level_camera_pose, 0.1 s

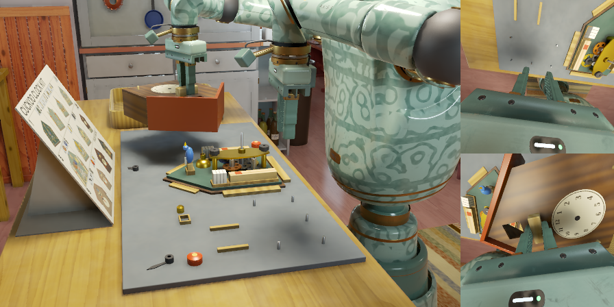R -109 288 1179, 0 100 0, -65 0 76, 20. L 99 278 833, -1 100 -1, -14 0 99, 33. Base. Camera 475, 0 36 93, 100 1 0
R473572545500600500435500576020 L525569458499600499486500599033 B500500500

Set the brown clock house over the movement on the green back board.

R474570542500600500449500586000
